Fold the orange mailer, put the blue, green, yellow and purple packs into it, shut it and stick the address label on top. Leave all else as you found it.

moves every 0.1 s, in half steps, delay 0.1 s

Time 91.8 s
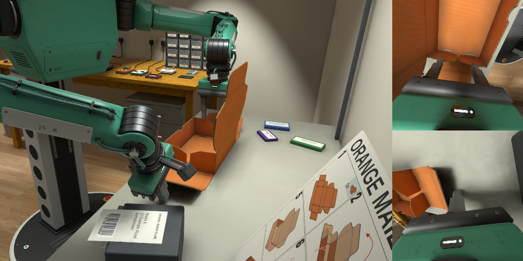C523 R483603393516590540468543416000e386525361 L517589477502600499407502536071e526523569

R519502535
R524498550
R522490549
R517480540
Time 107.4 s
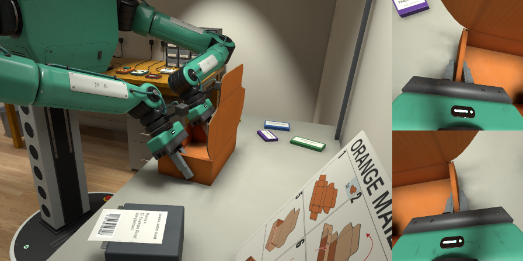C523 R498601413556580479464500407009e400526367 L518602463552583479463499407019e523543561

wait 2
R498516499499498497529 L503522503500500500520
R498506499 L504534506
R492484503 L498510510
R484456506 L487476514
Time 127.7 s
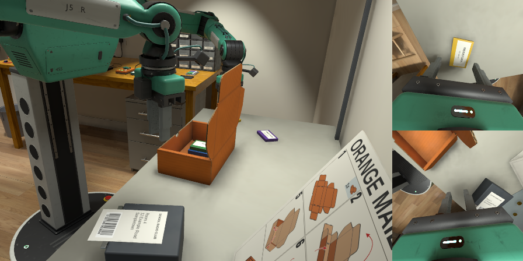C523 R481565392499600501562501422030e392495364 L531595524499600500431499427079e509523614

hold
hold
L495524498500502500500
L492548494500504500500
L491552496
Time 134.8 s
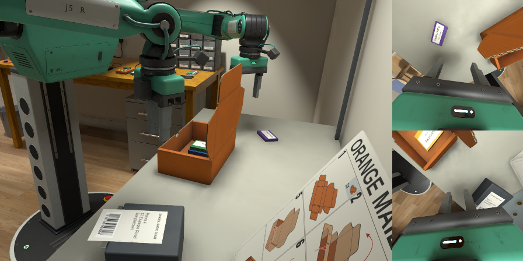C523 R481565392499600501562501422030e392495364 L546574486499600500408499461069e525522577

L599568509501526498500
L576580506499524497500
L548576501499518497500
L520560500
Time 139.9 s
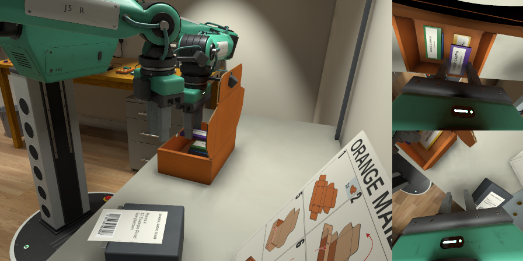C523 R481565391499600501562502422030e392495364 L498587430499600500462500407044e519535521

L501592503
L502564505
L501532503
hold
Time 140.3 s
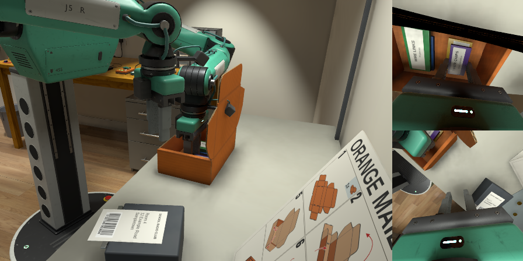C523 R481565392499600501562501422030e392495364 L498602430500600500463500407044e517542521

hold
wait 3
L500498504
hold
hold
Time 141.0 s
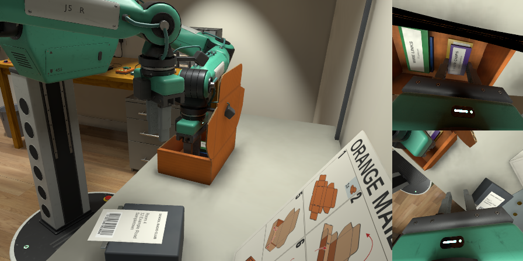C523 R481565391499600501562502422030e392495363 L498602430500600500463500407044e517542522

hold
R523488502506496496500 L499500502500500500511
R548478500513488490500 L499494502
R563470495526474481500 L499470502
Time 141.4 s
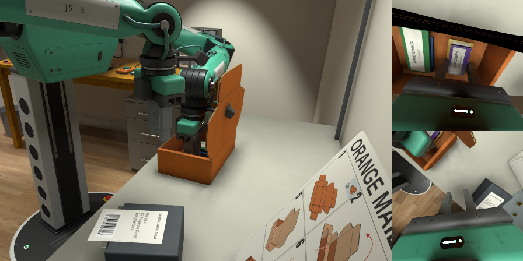C523 R484564391501600504564503423030e394496364 L498602430500600500463500407055e517542522

R561468492538464473500 L499438502500502500500
R555464489546458466500e501550494 L498406504498506499500
R550468491549456465500e509552500 L500386509498512499475
R549482502542460469500e526556510 L510382533496526498500
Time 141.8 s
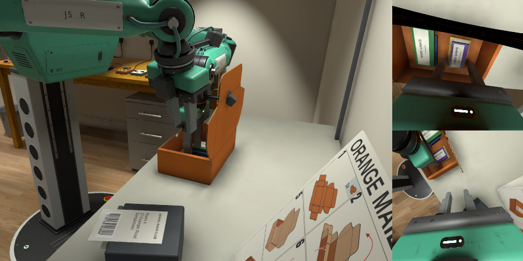C523 R496557389515593533582507444030e395505363 L498588431500600499460499408055e520534523

R545502516534468473500 L519390556492542499500
R533516524520480485500 L531404577490556498500e532452586
R515522524510492493500 L539416590488564497500e528456600
R505514518 L547424591488572497500
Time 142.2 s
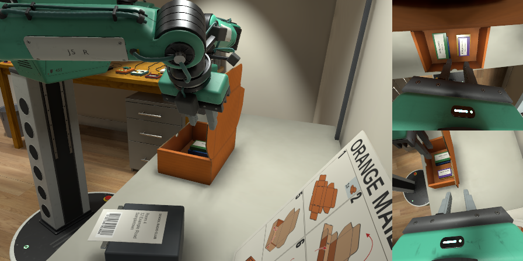C523 R505558392519581555593504462030e400513366 L503566442501600493433495426030e526523539

L555430588486576496500
R499498502498500499500 L565434579486578496500
L573440572486578496500
L584448566486578496500
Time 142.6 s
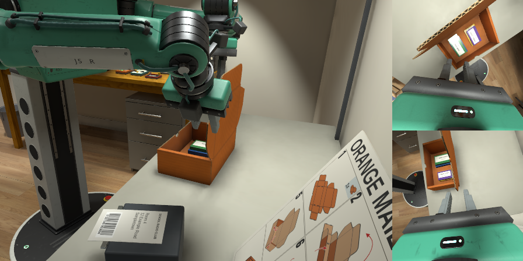C523 R505560393519581556593504463030e400514366 L515552460497599484404492472030e528519561

L590460560487576494500
L581490545487572494500e494500548
L565518527489562495500
L538536508493540497500
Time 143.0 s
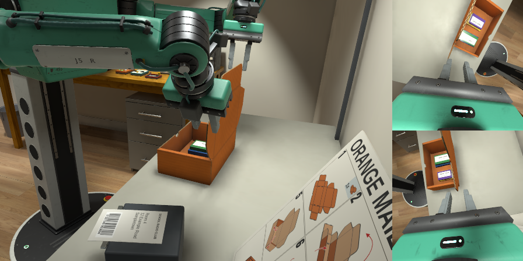C523 R505560393519581556593504463030e400514366 L533547471489597478403494524030e526519572

L511538496496520498500
L496524494
hold
L497498501
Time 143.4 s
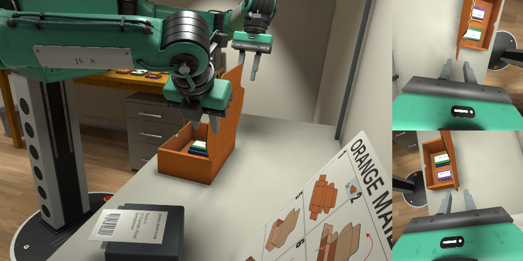C523 R505560393519581556593504463030e400514366 L536553470486596478407496538030e526522572

hold
hold
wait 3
L494498499
hold
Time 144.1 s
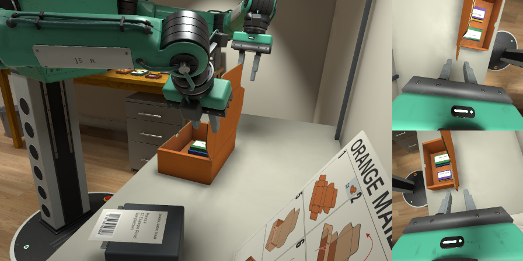C523 R505560393519581556593504463030e400514366 L536553471487597478407496537030e526522572

L496498498
hold
hold
R500516515 L495520496499504497500
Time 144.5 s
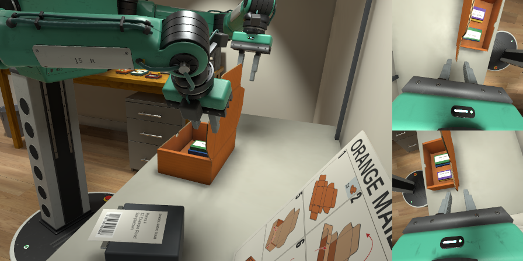C523 R505560393519581556593504463030e400514366 L536554470487597478407496537030e526522572

R503534528499502497500 L494540489499506497500
R503540532 L493548486499506497500
R502532525499502497500 L494536489499504497500
R500518515 L495520496
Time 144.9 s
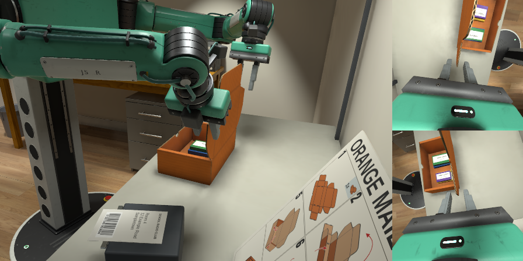C523 R506567399521581555592502462030e400518366 L535562468487597477409498541030e526526571

L498506499500502500500
L497498501
R497498501500502500470 L497498501500500500470
hold
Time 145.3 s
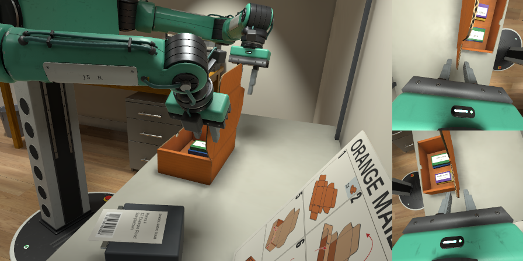C523 R506568399521581555592502461029e400518366 L535563468487597478409498542029e526526571

R497498501500500500500
hold
hold
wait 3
R499496502
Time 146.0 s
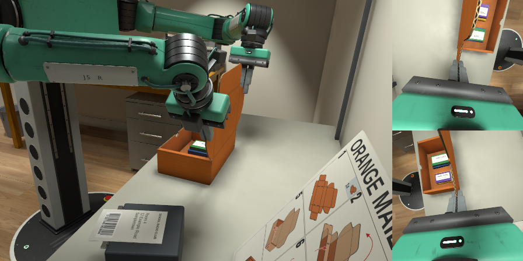C523 R506568399521581555592502461002e400518366 L535563468488597477409498541002e526526571

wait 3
R491498505500514500500 L490498502500486500500
R485498509500530500500 L483498503500470500500
R476498514499550497500e444484473 L472498505501450498500
R474498519497562497500e438470472 L465498504499436497500
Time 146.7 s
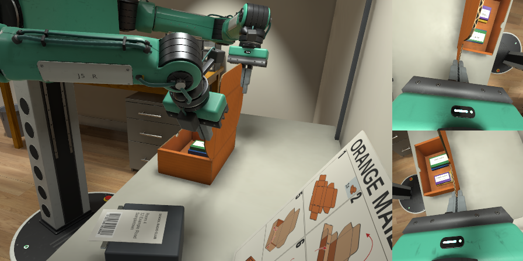C523 R505568400529581551586502448002e393517362 L533563468491597476404498528002e525526573

R474500524497568497500 L463500503497430497500e499496508
R475502526498568495500 L463500499497430497500
R477504527499566493500 L464502497495432496500
R480506530497562492500e488486497 L465504495494436495500
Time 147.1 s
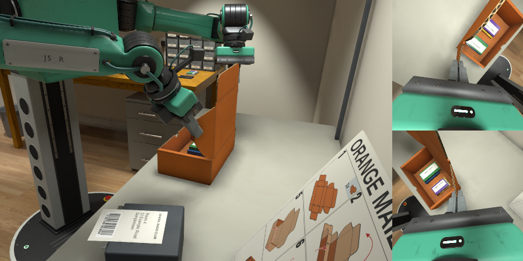C523 R500568405552580530551498414002e382508359 L526563469508596474402502479002e525526575

R481508533497560492500e498538499 L464504493494436495500e503508473
R485512535499564488500e508596506 L464506488491432491500
R488514536500570485500e527602514 L461510485487426490500
R491514535501568483500e543584521 L462512483483430490500
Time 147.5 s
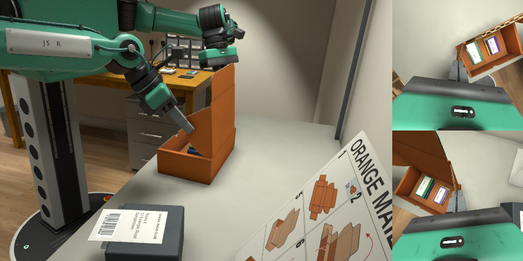C523 R496569411567574501507495400002e382521359 L520564467527594477424506435002e526527568

R494514532504562482500e557566530 L468512484483436490500
R499512528502550486500 L476510485485448493500
R499512522502538486500 L480510487485460493500
R493518516496522479500 L477516497485478485500
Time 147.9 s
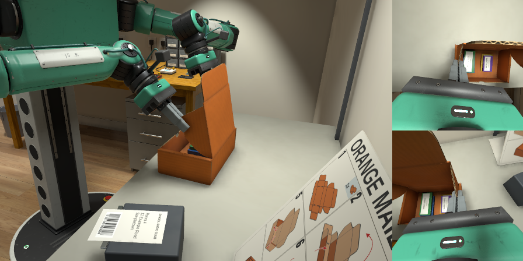C523 R495570417571565473465500406002e392533365 L514566464544588482459501409002e526532558

R485528513490508469500 L473526506484492471500
R481532509483500464500e474556508 L470532509485500465500
R482534507483500464500e473552508 L472534509486502463500
R485530504483496470500 L476530509488508468500
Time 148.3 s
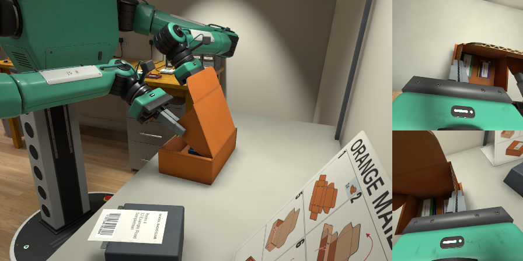C523 R492575419582544464459503409002e388544366 L509571465563574476466499406002e524538556

R488524501483492479500 L483524510494512475500
R493516501487492490500 L490514507498510486500
R496508500
hold
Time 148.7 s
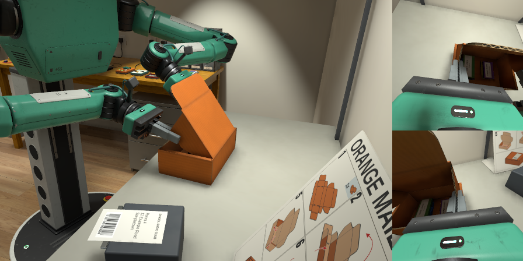C523 R490579419589528465463500407002e383548367 L507575467573561470461501408002e524541556

L497500501501502503500
L497500501501502503512
hold
hold
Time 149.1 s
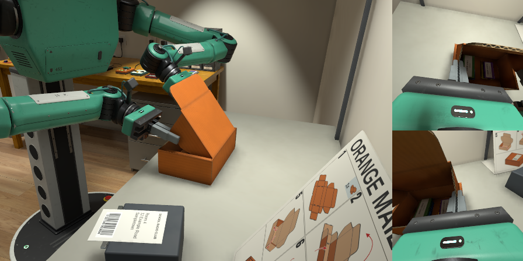C523 R490579419589528465463500407002e383548367 L506575466573561469461501408012e524541556

L500500500500500500500
L497498503
L483482514
L466460527502502501500e507484499
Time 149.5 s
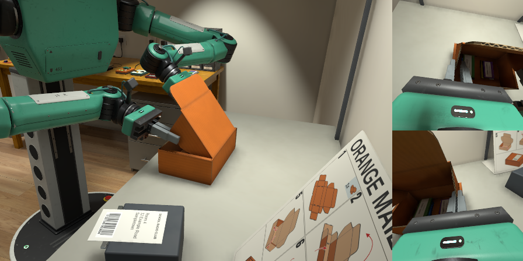C523 R490579419589528465463500407002e383548367 L506575467573562469460501408014e524541556

L464440532509518509500e513456521
L470426533519536517500
L484420530528554526500
L496416524533562530500
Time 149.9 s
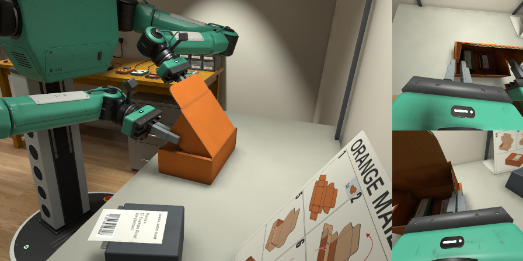C523 R490579419589528465464500407002e383548366 L499562473562570464445505417014e526529566

L503416519535566531500
L504420511532568532540
L508434486531568534540
L513452462532568532540
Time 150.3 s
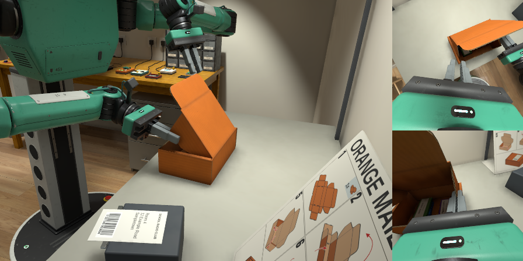C523 R490579420589528465463500407002e383548366 L500546476525589462412505453031e526515578

L517472437534568533539
L521484424535568531500
L521490418535568531500
L521492418533568530500e500484351
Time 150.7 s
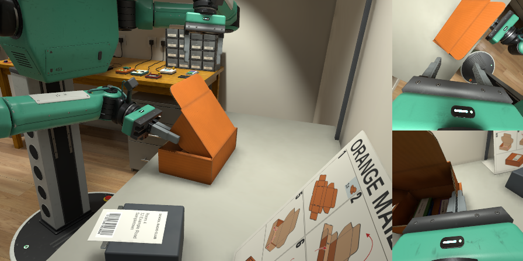C523 R490579420589528465464500407002e383548367 L505541463489598482401489499080e528513556

Re502500501 L517504422529562528500e488466359
L511518431524552524500e481454376
L501536448516532514500e482474413
L495548467e489506451
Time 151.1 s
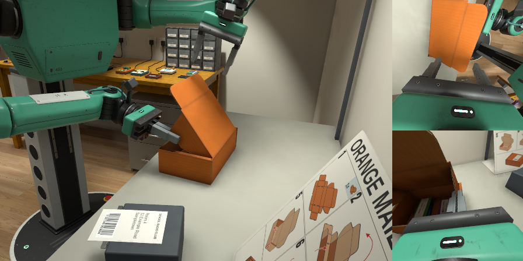C523 R490579420589528465464500407002e383548367 L508543447468594512413466534080e525506532

L493538486501502498500e495518478
Le498506490
L499500502
R500502500 L499498502
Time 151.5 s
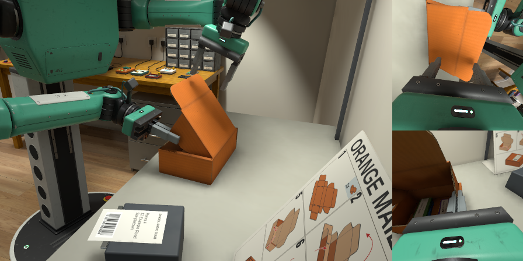C523 R490579419589528465464500407002e383549366 L507549444468594514413465536080e524507529

hold
hold
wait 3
L501500503
hold
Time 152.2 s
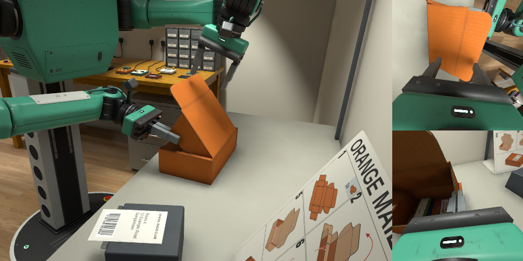C523 R490579419589528465464500407002e384549366 L507549444468594514413465536080e524508530

hold
hold
L492520508
L488540512
L484542512
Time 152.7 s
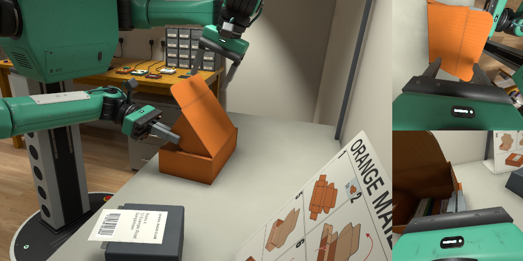C523 R490579419589528465464500407002e384549367 L506552445468594514413465536080e525510531

L484526511
L483520508
L485522509
L488526508
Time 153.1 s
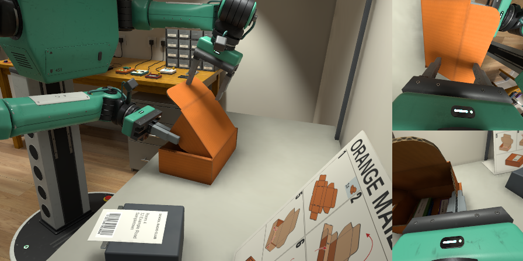C523 R490579419590527465464499407002e383549367 L503557446468594513413465536080e525513532

L490526507
L494528504499502497500
L497528503498502495500
L502528501496500489500e501500507
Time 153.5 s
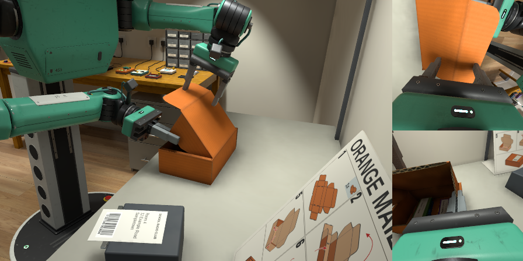C523 R490579419590527465464499407002e383549367 L501562447468594513414465536081e525516533

L506524501492500483500
L509522500493500482500
L510522498494500484500
L512524497
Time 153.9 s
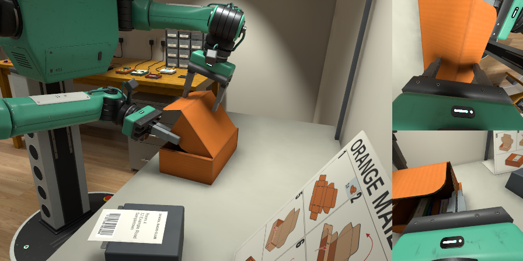C523 R490579419589528465463499407002e384549367 L502567447477597510411475537081e526515534

L515524496500500500500
L516524494503500508500
L516524494505500513500
L517524492508500517500
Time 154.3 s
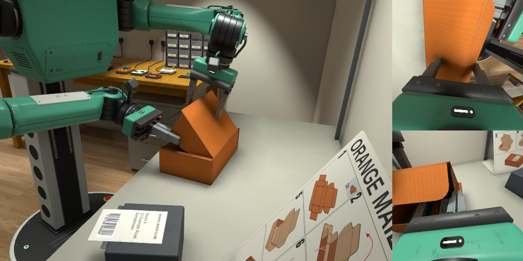C523 R490579419589528464463499407002e384549367 L505571446474596511412472537081e525518533

L517522492509500519500
L512518497505500513500
hold
hold
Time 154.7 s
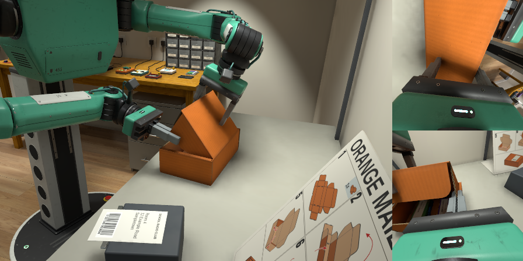C523 R490579419589528464463499407002e384549367 L508574445464592515415461536081e524521530

L499506502
L499506502
hold
R499500502503498503512
hold
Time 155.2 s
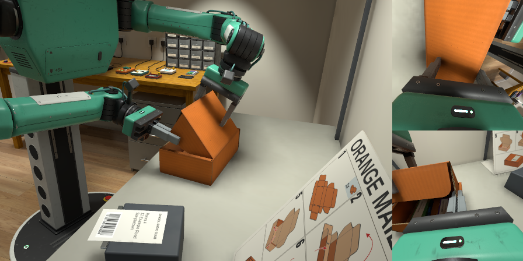C523 R490579419589528464463498407003e384549367 L508574445464592515415461536081e524521530

hold
hold
R495496502500500500500
R471488507
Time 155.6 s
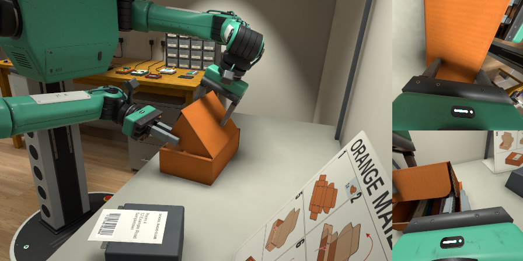C523 R490579419589529465463499407014e384548366 L508574445464592515415461536081e524521530

R444482508503500499514e466492487
R427474492512500497500e435484478 L497508503498498495500
R426470469523502493500e406474469 L491512505495498487500
R447474437530502491500e389464468 L489518506493500477500
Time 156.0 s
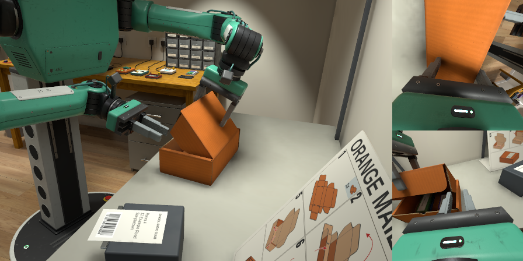C523 R477575417589530467463508407028e371545362 L507575445468594513414465537081e524521531

R473480413531502490500e391458475 L486524507489500471500
R493484398531502490500e397454480 L486528507486498468500
R500486397533502490500e409458488 L487530510487498466500
R500490397538502488500e417466496 L490530509487500466500
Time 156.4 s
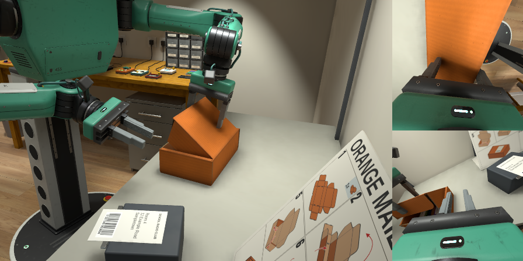C523 R474571398591531473463531412028e350537358 L505579446491599504408490538081e526519535

R495494397541502487500e423472501 L492530508487500466500
R490498399548502486500e425480506 L492530508486500468500
R483502400556502483500e430488510 L492528508487500470500
R473506407564504480500 L490518509495500491500
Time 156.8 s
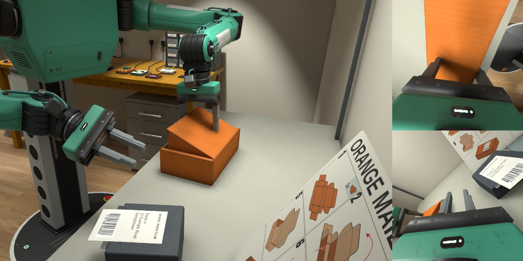C523 R472571376594529482467562429028e333532359 L503585446515599494409516538081e526518537

R465510417566504479500 L485506509504500511508
R462512442556502483500 L488502508507500518500
R463512466543502486500 L490502507506500516500
R465510480538502488500 L492504508505500513500
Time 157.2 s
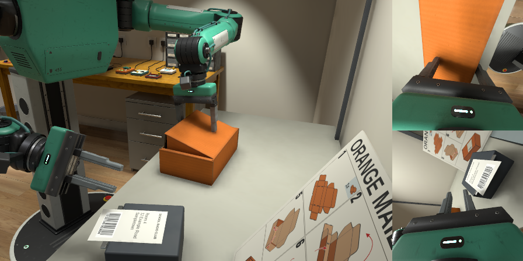C523 R464574362597523491475588461028e320536364 L501585447508600496408509539089e526520537

R465510485535500489500 L490502507506500511511
R462510481533500490500 L488504508505500509500
R458512477533502490500 L488504508503500508500
R453510473531502490500 L488506508503500508500
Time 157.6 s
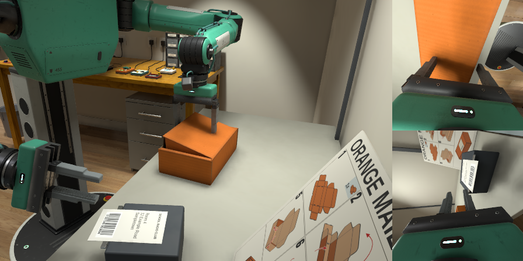C523 R456577357598519495481597484028e311546371 L499585448503600499408503539101e526520537

R458506472526502490500 L490508509503500508508
R468502468521502492500e482512516 L490514509e499504497
R481500474513502495500 L490518507501500503500
L493520506
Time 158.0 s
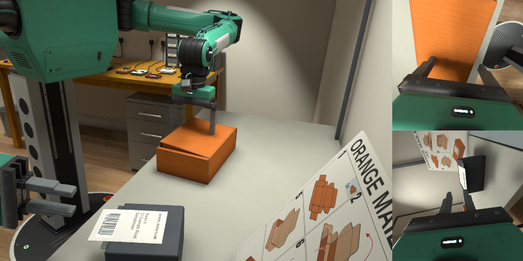C523 R449578351599514497486599500028e306549376 L497587449501600500408501539109e526521537

L496516505
L498512504
L498512504
hold
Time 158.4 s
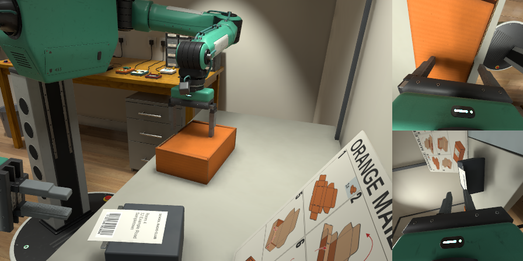C523 R448578351599514496486599500028e306550376 L497588449502600499408502539109e526521537

hold
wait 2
R503498503
hold
hold
